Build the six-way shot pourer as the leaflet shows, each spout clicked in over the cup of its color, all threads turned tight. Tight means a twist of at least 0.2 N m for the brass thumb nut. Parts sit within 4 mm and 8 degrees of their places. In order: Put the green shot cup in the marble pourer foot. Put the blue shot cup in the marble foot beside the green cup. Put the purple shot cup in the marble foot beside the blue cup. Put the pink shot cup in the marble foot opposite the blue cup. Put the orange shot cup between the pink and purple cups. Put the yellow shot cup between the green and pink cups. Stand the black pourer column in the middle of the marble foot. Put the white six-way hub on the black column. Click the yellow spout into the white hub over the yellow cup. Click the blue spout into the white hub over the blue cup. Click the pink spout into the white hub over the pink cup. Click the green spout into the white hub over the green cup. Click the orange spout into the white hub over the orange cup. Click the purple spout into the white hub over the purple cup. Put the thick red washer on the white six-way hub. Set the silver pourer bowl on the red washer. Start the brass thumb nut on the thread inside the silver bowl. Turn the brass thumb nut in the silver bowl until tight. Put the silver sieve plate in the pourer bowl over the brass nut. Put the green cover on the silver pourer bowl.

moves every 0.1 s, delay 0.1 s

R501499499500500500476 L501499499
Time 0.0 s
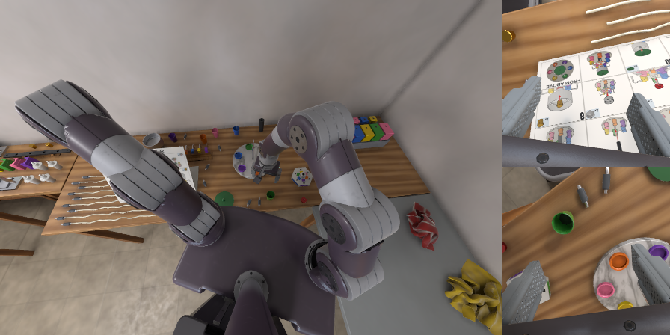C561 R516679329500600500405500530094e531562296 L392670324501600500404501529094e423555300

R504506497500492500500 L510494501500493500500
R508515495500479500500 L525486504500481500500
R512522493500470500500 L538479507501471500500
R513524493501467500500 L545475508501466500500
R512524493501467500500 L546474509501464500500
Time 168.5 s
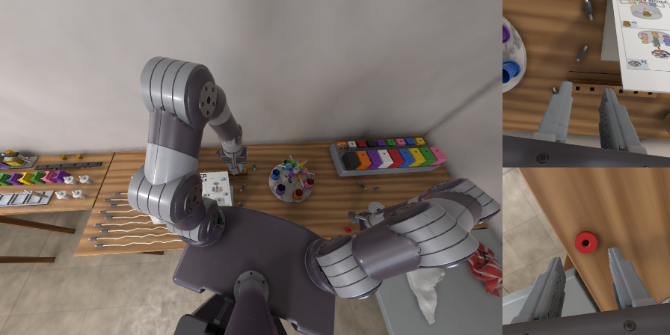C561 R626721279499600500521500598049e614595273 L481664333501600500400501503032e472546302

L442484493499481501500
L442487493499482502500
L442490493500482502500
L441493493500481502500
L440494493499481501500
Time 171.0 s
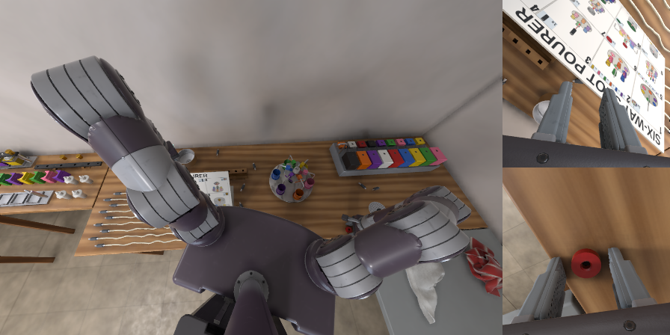C561 R626734279500600500521500598048e616608274 L422655328501600499421500439032e446543294

R499503499500500500460
R499503499500500500463
hold
hold
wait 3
R494487505
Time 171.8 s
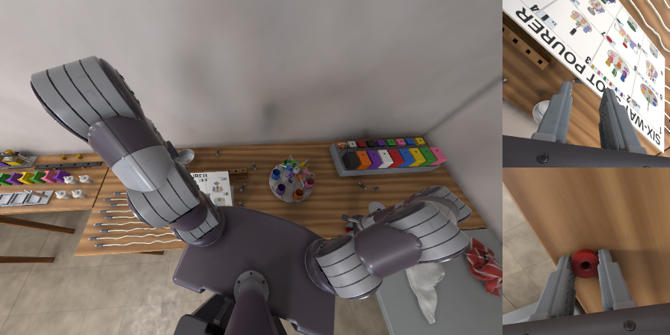C561 R626734279500600500521500598028e616608274 L422655328501600499421500439032e446543294

R488472512
R482462520
R474463525
R469465529e470468521
R468467532e465470520
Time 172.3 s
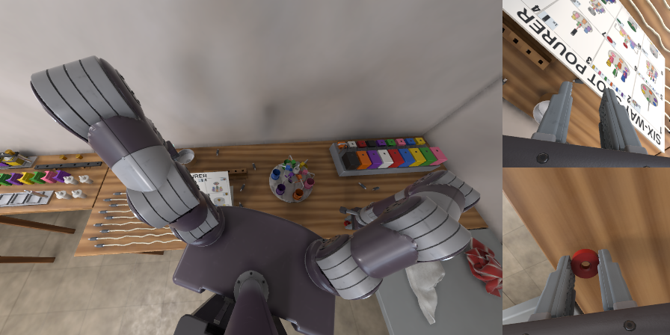C561 R619722286500600500521500598028e609595280 L422655328501600499421500439032e446542294

R468470533e466473521 Le499500501
R467472533
R465472534
R465472534
R465472534
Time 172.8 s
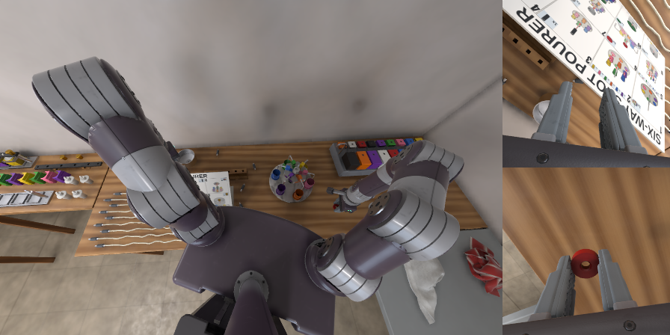C561 R602707303500600499521500598028e591581291 L422656328501600499421500439032e446543294

R465472534
R466472534
R466472533
R466472534
R466472534
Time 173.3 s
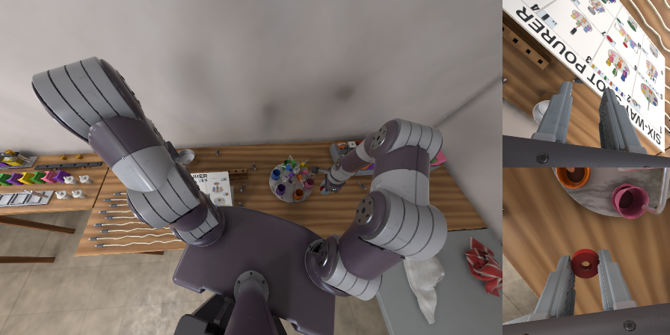C561 R586693321501600499520501598028e575571296 L422656328501600499421500439032e446543294

R466472534
R467473532
R467473532
R469474530
R474477526
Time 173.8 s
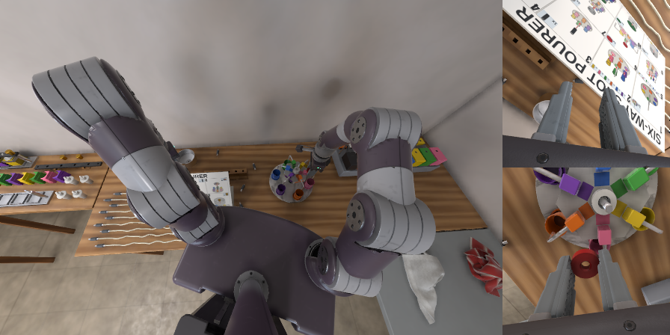C561 R569679339501600499521501598028e562566298 L422656328501600499421500439032e446543293

R480482520
R489490511
R496496502
R500499499
hold
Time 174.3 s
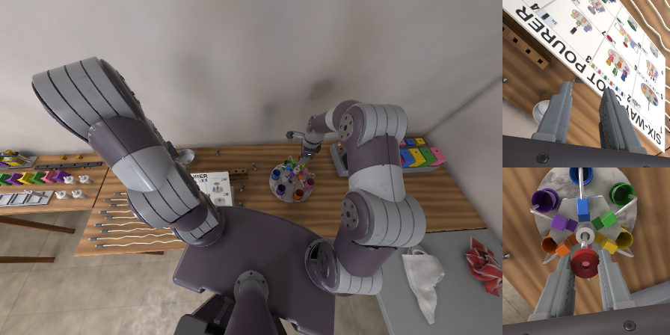C561 R560672348500600499521501598028e557565300 L422656328501600499421500439032e447543293

hold
hold
R501511498
R501521497
R501522497
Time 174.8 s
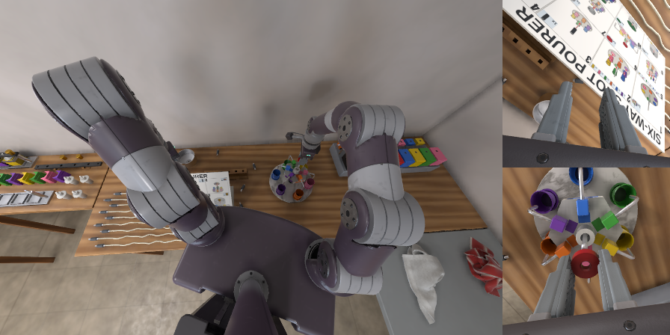C561 R560676348500600499521501598028e557566301 L422656328501600499421500439032e446543294

R501517498
R500514498
R500511498
R500506499
hold
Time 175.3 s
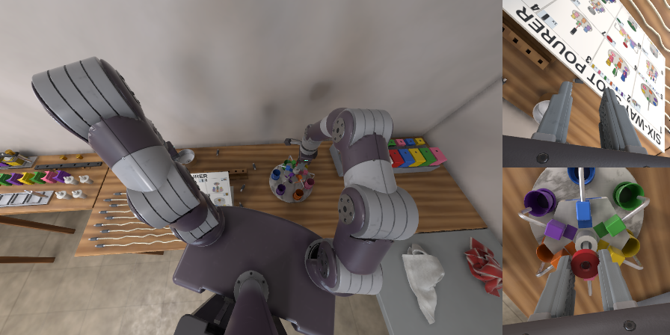C561 R560683348500600499521500598028e557571304 L422656328501600499421500439032e446543294

hold
R500502500
R500501499
R500508499
R499516499
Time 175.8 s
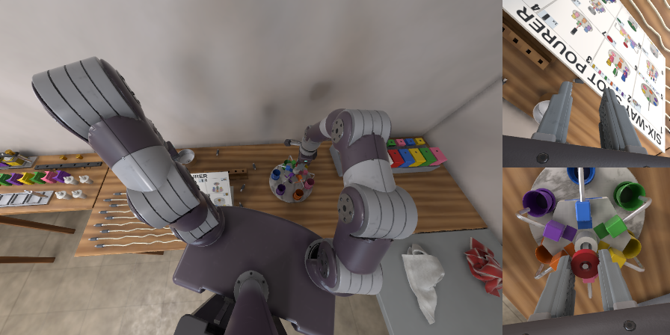C561 R560685348500600499521501598028e557572305 L422656328501600499421500439032e446543293

R499518499
R499516499
R500512499
R500507499500500500514
R500503499
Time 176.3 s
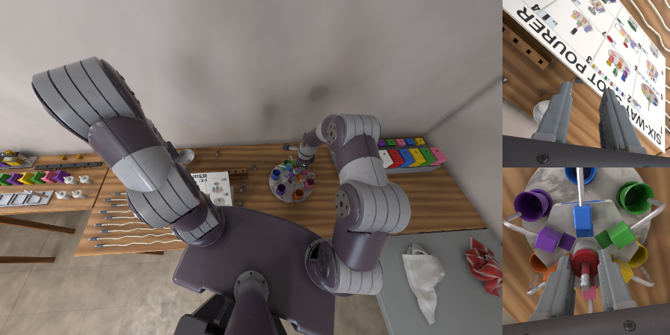C561 R560693347500600499521501598033e557578308 L422656328501600499421500439032e446543293

R500500499
hold
hold
hold
R501489499 L493510511500500500496
R502477497 L484521523500501500500
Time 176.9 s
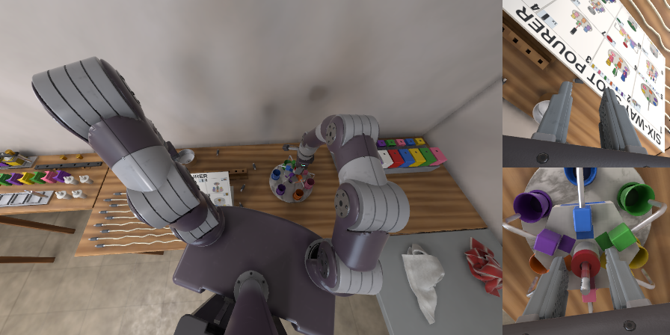C561 R560693348500600499521501598042e557579308 L422656329501600499421500439029e446543293

R506469491 L478529531500502500500
R513466481 L476532535
R521468470 L476533536501502501500
R528472463 L476533535
R532476459 L477532535502502501500
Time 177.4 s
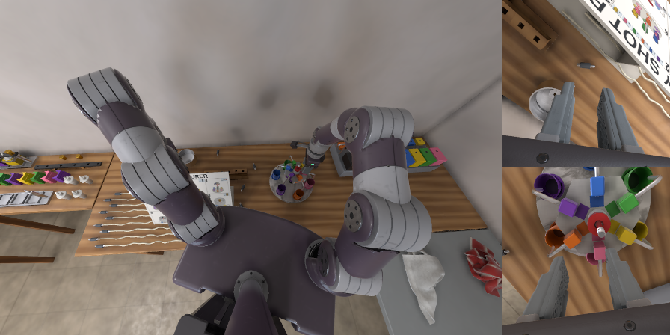C561 R566678339500600500521500598042e560566298 L411672346501600498419500441028e435556311

R532479457499501500500 L477532536501502501500
R532482457 L476533537501502501500
R532484457 L475534537501502501500
R533486456 L476534535
R533487455 L479532532501502501500
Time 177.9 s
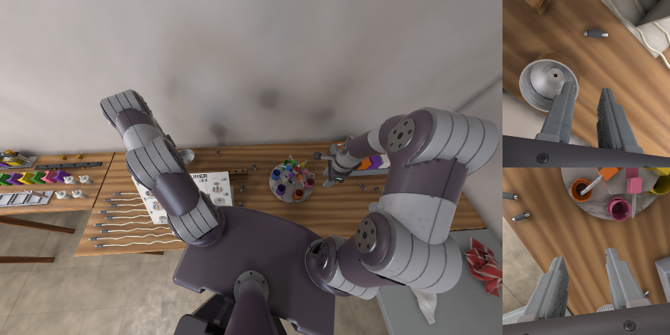C561 R582668318500600500521500598042e567553282 L398690365501600498417500444028e424578326

R534488454 L483529526
R534488455 L487524519502501501500
R534489455 L493514510
R534490455
R534491454 L500499500
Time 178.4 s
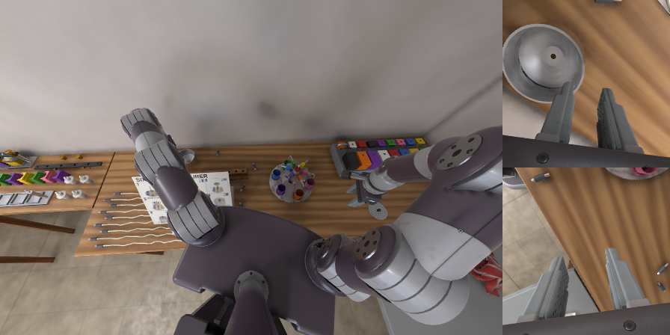C561 R599661295499600500521500598042e573547266 L392703376501600499416500445028e420598333

R534491455500501499500
R532491456
R531491458
R527492464
R522494471
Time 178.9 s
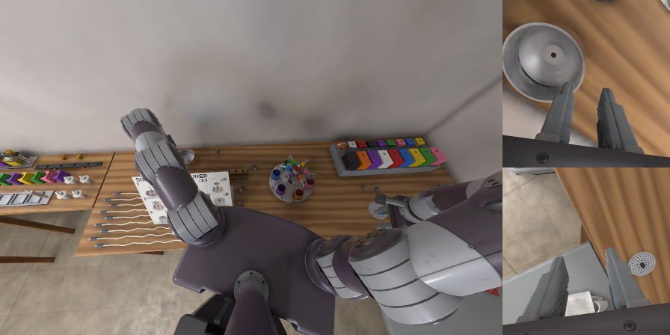C561 R614657274499600501522499597042e576544255 L391703376501600500416500445028e419598334

R513496482
hold
R502500498499500500500
R501500499
hold
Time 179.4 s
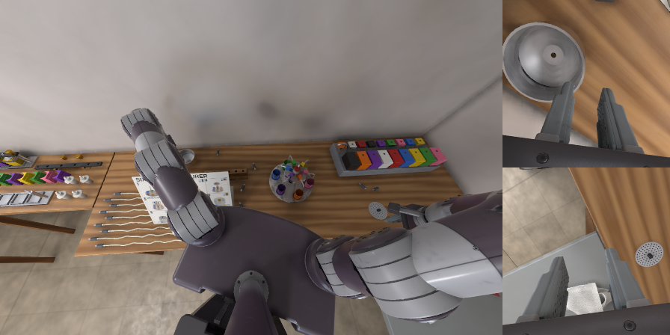C561 R619656268499600500522500597042e578544252 L391703376500600500416500445028e420598334

hold
hold
L501499498
L502498498
hold
hold
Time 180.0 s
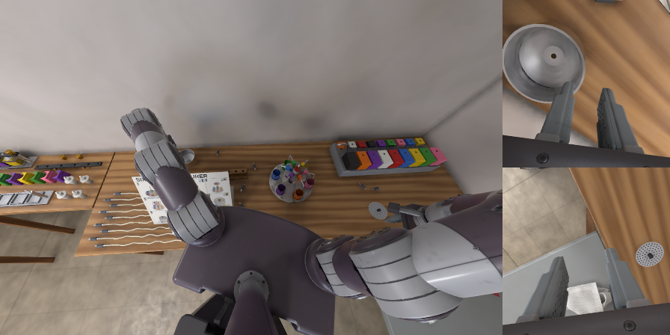C561 R618656268500600500522500597042e578544252 L392702376500600500416500445028e420597334

hold
L503514499
L506528499
L505534499
L503530500
L501524499
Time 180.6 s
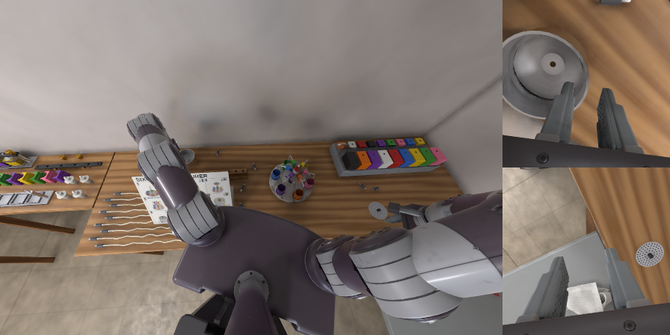C561 R618656268500600500522500597042e578544252 L393712376501600499416500445028e420605335

L501518499
L500509499
hold
hold
L501499499500500500472
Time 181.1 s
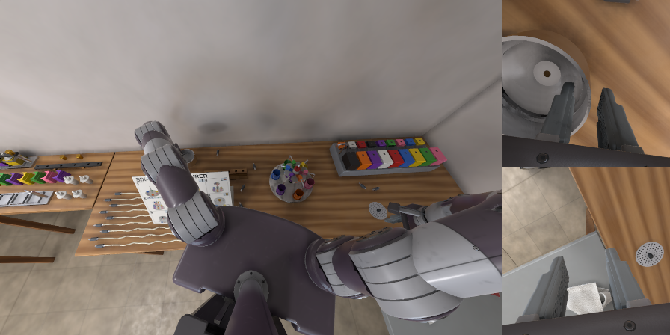C561 R618656268500600500522500597042e578544252 L393720376500600500416500445028e419612335

hold
hold
hold
hold
hold
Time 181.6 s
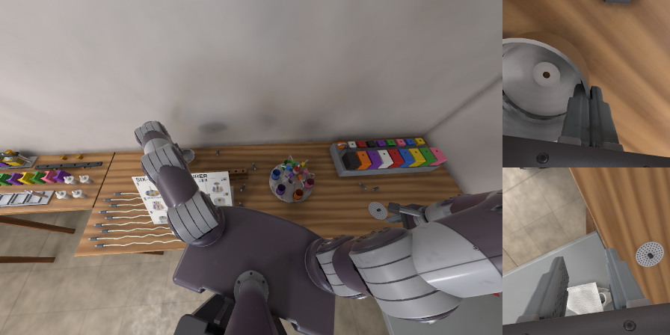C561 R618656268500600500522500597042e578544252 L394720376501600499416500445004e419612335

L505482498
L513466496
L527460493
L541466489
L550472488
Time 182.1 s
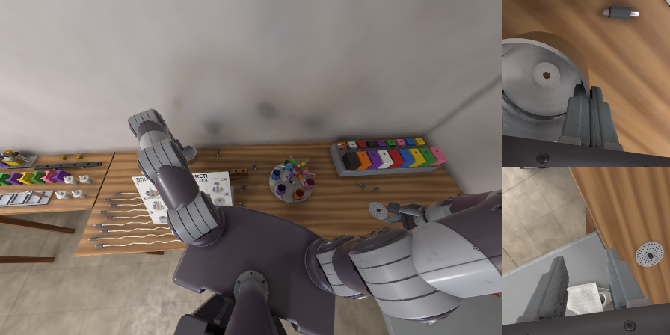C561 R619656268500600500522500597042e578544252 L401709374500600500416500445004e423600335

L553478488
L553481487
L553482487
L554482487
L554483487
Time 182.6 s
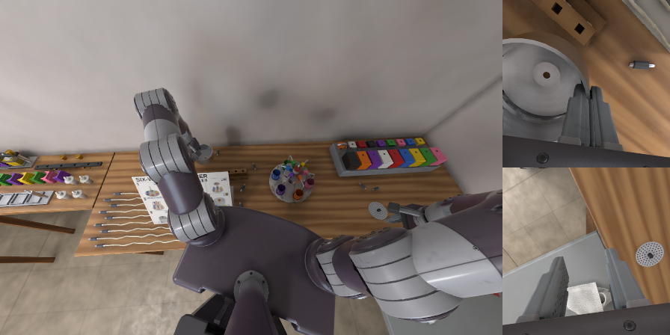C561 R618656268500600500522500597042e578544252 L428698368499600500416499445004e438582334

L554482487
L554482487
L554482487
L554483486
L553483487
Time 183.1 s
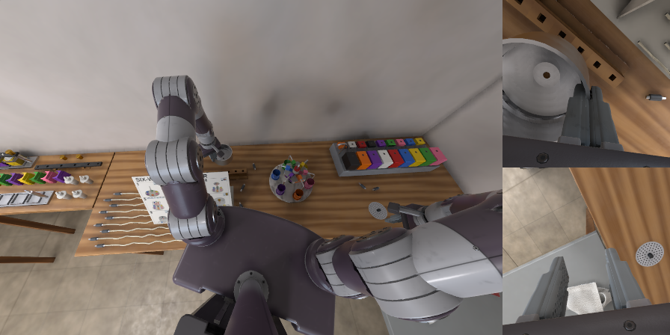C561 R618656268500600500522500597042e577544252 L455690361499600500416499445004e456570331

L553482487
L554482487
L554482487
L554483487
L554482487
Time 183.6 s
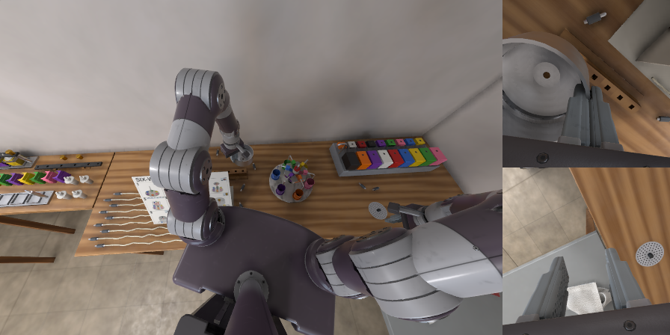C561 R618656268500600500522500597042e577544252 L482681354499600499416498445004e473562324

L553482487
L553482487
L553482487500500498500
L553482487
L553482487
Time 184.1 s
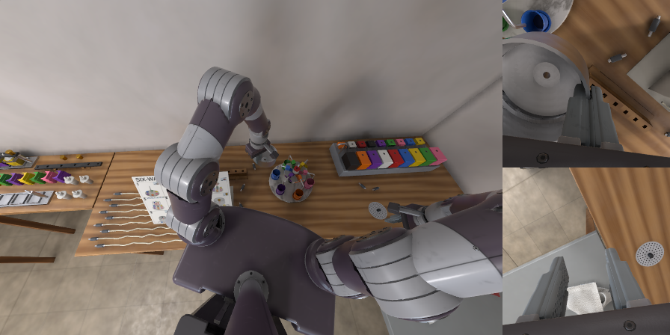C561 R618656268500600500522500597042e577544252 L510673348499600499416499445004e487558315

L553482487
L553482487
L552482487
L553482487
L552483488
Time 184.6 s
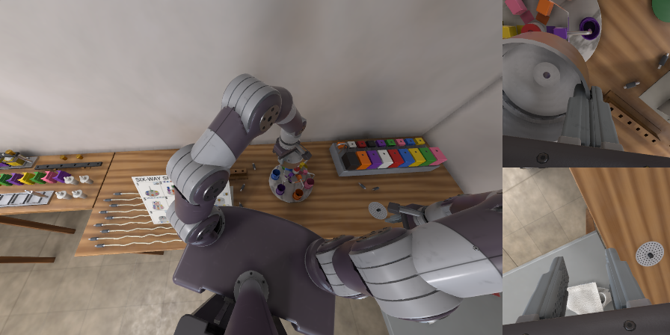C561 R618656268499600500522500597042e577544252 L537664341499600499416499445004e499558308

L551485488
L548487488
L542491490
L533496492
L518499495
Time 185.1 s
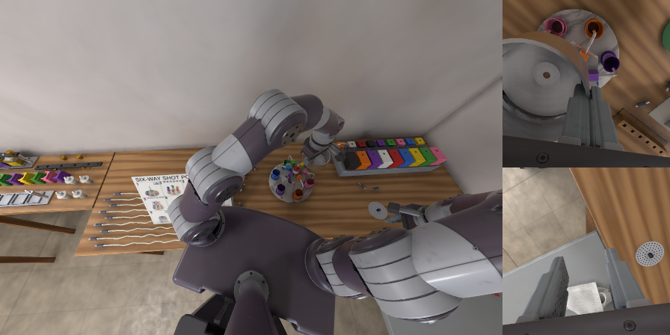C561 R618656268499600500522500597042e577544252 L561659335499600499416498445004e511563304

hold
L499498499
hold
hold
hold
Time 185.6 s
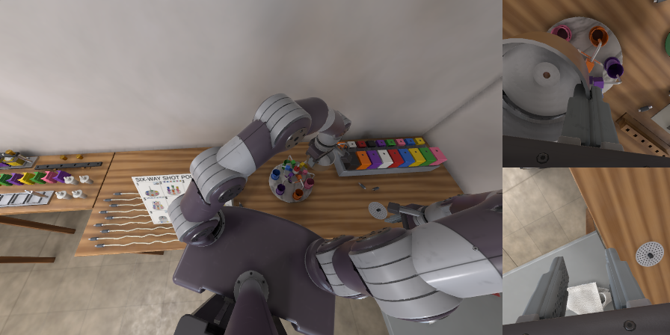C561 R618656268499600500522500597042e577544252 L565659334499600499416499445004e514565304

L499499500
L498499500
hold
hold
hold
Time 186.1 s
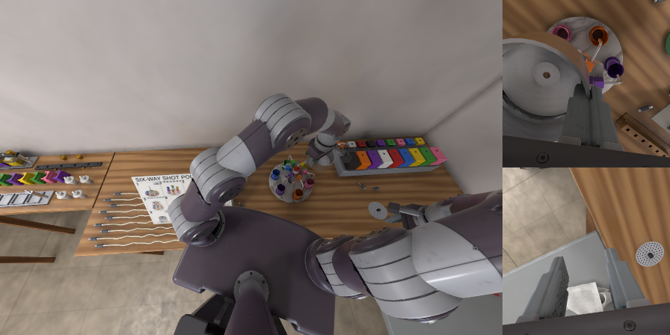C561 R618656268499600500522500597042e577544252 L564659334499600499416499445004e514565304

hold
L486501504
L473502508
L466504510
L467506510
L473509508
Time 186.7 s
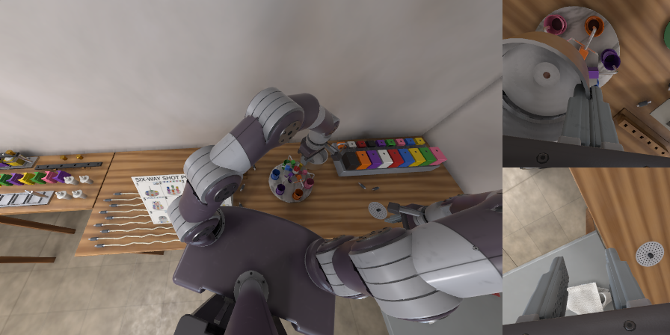C561 R618656268499600500522500597042e577544252 L556660337500600499416500445004e509562305

L482511505
L491513502
L496513499
L499512499
L499511499
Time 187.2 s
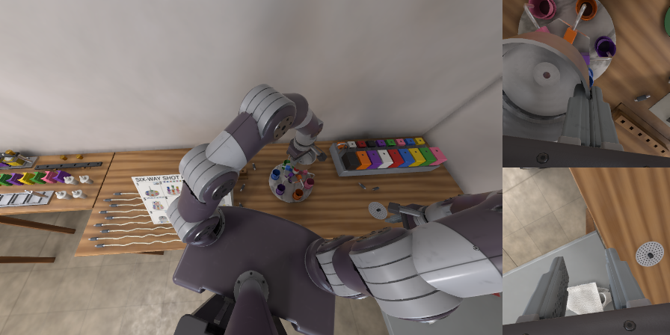C561 R618656268499600500522500597042e577544252 L548667340499600499416499445004e507563308

L498507499
hold
hold
hold
hold
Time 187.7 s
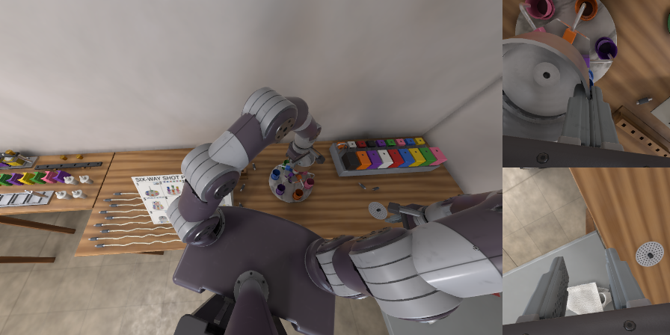C561 R618656268499600500522500597042e577544252 L548670340499600499416499445004e508565309

hold
L499505500
L500512500
L499515500
L499511499
L499507499
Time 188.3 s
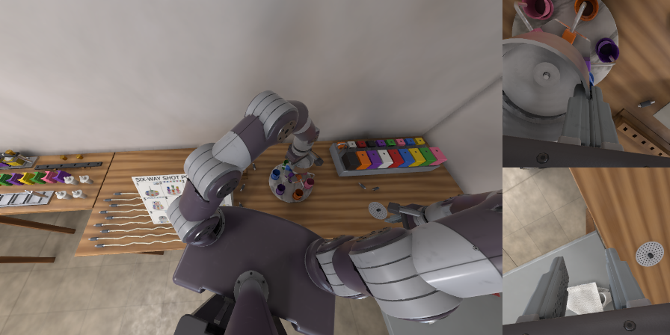C561 R618656268499600500522500597042e577544252 L548675340499600499416499445004e510568310

L499504499500500500518
hold
hold
hold
hold
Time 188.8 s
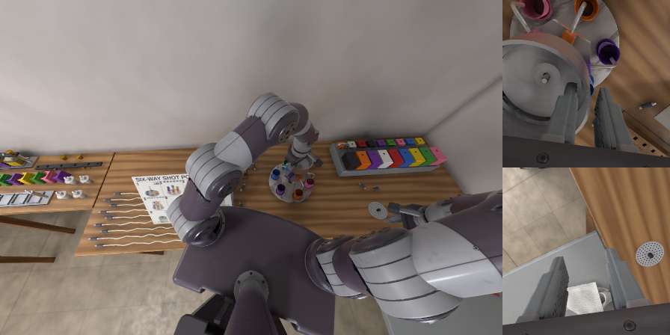C561 R618656268499600500522500597042e577544252 L548677340499600499416499445022e510569311

hold
hold
hold
L498499499
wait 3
R491501517500492500508 L498488499
R483503534500485500500 L497478499
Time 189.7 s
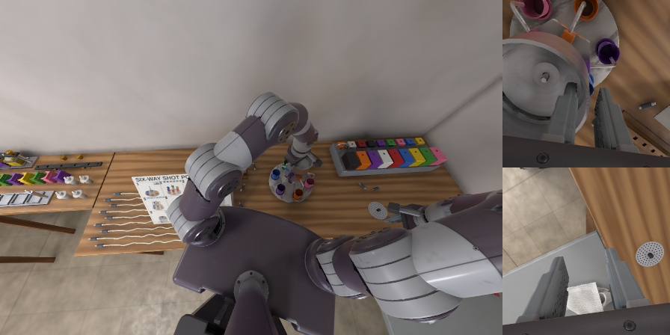C561 R618656269499600500521500598042e577544252 L548677340499600499416499445022e510569311

R477505545500480500500 L488473499500498500500
R475505550500478500500 L476475497500496500500
R474505552501476500500 L462483496500494500500
R474505552501476500500 L450491494500493500500
R474506552501476501500 L444495493500493500500
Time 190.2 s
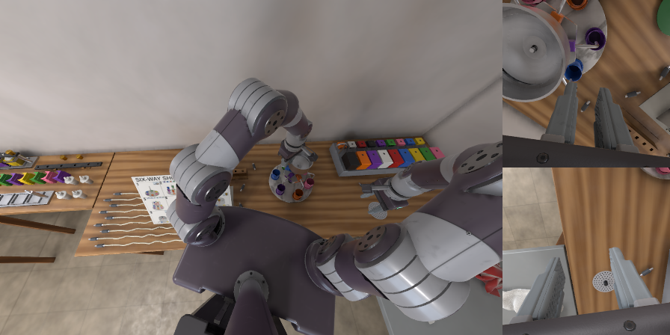C561 R607659293500600499483501599050e575546263 L537666339500600499420499440022e502559307

R474506552501477501500 L444495493500493500500
R471507551502476501500 L443495493500492501500
R468509547502476500500 L443495493500492501500
R461514538501476500500 L443495493499492501500
R454518527501476500500 L443495493499492501500
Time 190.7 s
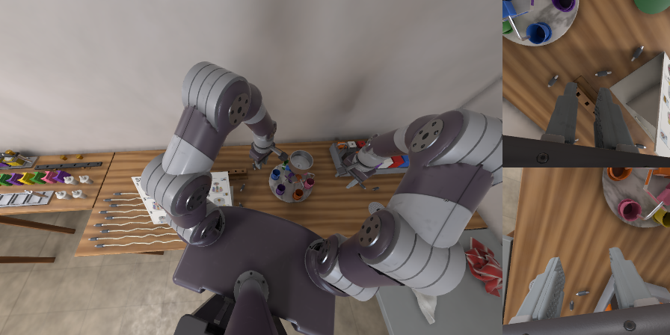C561 R593663319500600499444501583050e573552279 L508663336501600500429500430022e485550303

R449522515501476501500e489507511 L442496492500492501500e473488494
R448524504501477501500 L444495492500493501500
R448525494501477501500 L444495493500493501500
R449526488501476501500 L443495493500492501500
R450526483501476501500 L443495493500492501500
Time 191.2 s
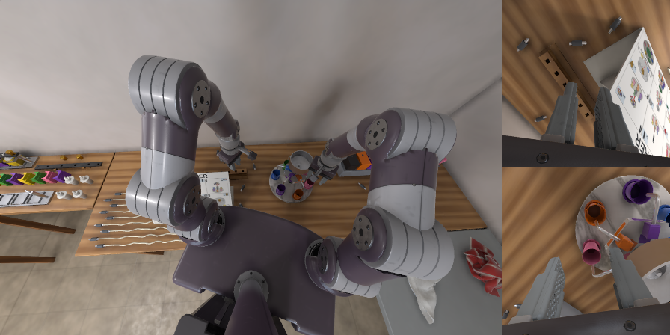C561 R568676324500600499415501552050e563558288 L480661334502600499439500421022e471544299

R451526480500476500500 L443495493500492502500
R452525476500476500500 L444496493500492502500
R453525474500476501500 L444496492500492502500
R455524472500477501500 L444495492500493501500
R456524471500477501500 L444494493500493501500
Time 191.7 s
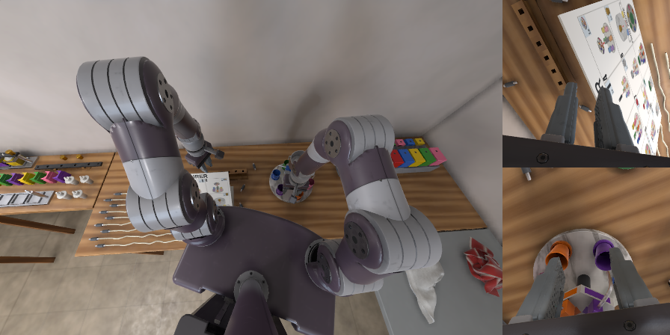C561 R543690313501600499401501512050e548565292 L451659331502600500451501413022e459542295

R456523471500477501500 L446494493499492502500
R459522473500478501500e466519490 L449495493499493502500e489500500
R465519476500481501500e472519484 L455496494500494502500e482502501
R472515480500485501500e480516483 L464496495500495501500e485502502
R484508488500491501500e489509489 L480497497e491500502
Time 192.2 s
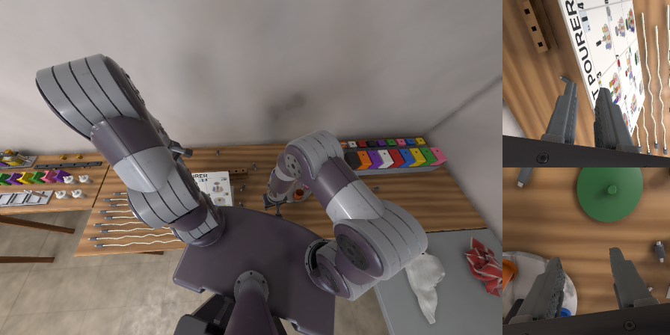C561 R523700300501600499403501475050e530573289 L426656329502600500462501408022e449542294

R494503494 L493499498e497501501
R500500498 Le500500501
hold
hold
hold
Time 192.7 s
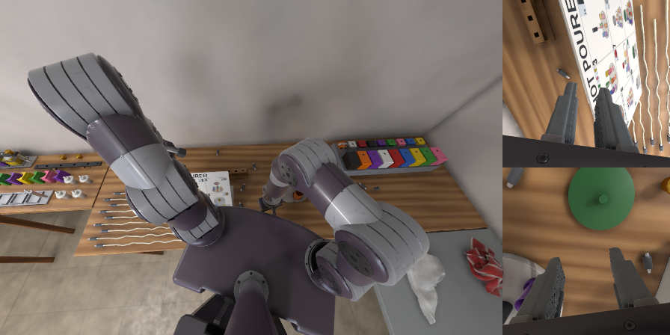C561 R520701298500600499405500470050e527575287 L422655329501600500463500407022e446542294

R500500500 L501499499
R500500500 L503499500
hold
hold
hold
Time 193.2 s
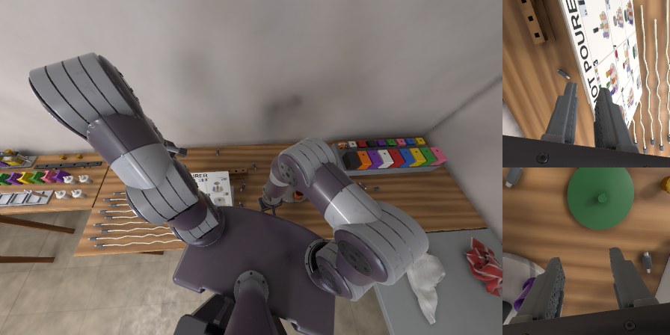C561 R520702299500600499405500470050e527576287 L423655329501600500463500407022e446542294

hold
B498498504
B493491516
L501499498 B486482533
B480473549
B475466560
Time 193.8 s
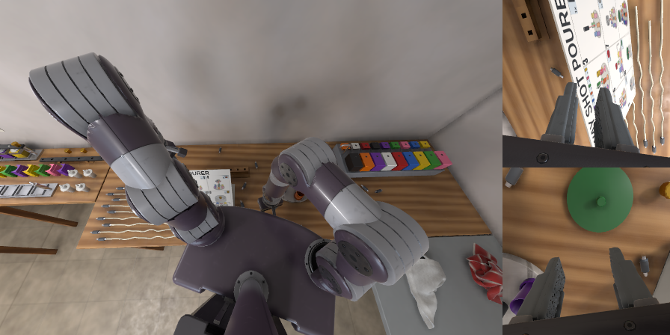C561 R521702297501600499405500470050e528576284 L423656328501600499463500407022e448542292

B472461568
B472461569
B475465563
R500500503 B479471553
B484479539
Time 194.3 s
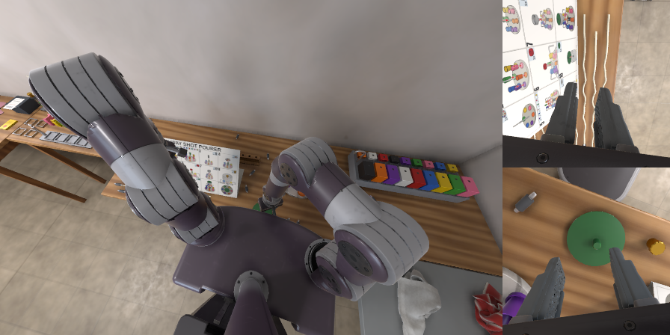C561 R520701299500600500405500470050e527576289 L423655329501600500463501407022e446542296

B491488523
hold
hold
hold
hold
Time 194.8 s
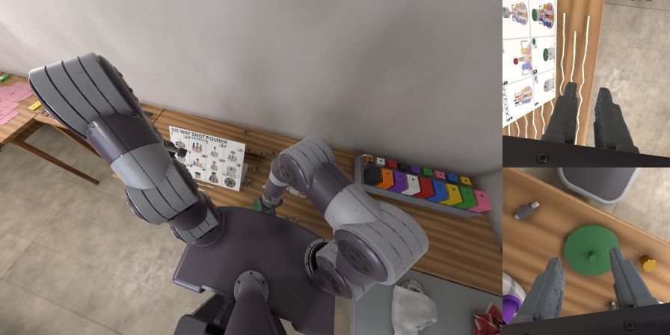C561 R520701299500600500405500470050e527576287 L422655329501600500463500407022e446542295

hold
hold
R488504502500492500500
R474509508500484500500
R467512511500481500500
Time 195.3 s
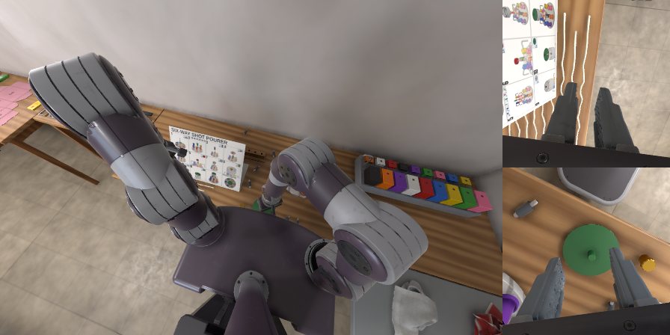C561 R518702300500600499406500466050e525576287 L422655329501600500463500407022e446542295

R467512510500481500500
R468512509501481501500
R469512508501480501500
R469512508500480501500
R468513509500480501500
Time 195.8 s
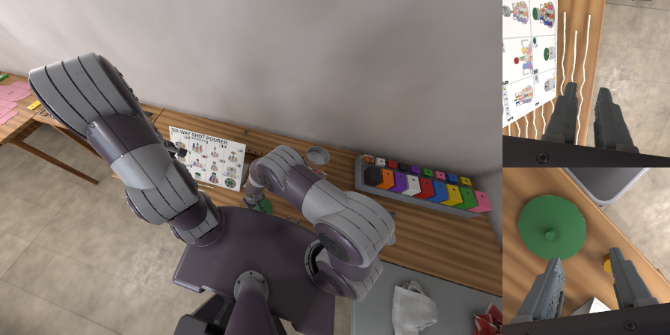C561 R502709305501600500423501436050e515585288 L423655329501600500463500407022e447542294

R471515509500481501500
R475516507500483501500
R486511504500490501500
R495504501501496501500
hold
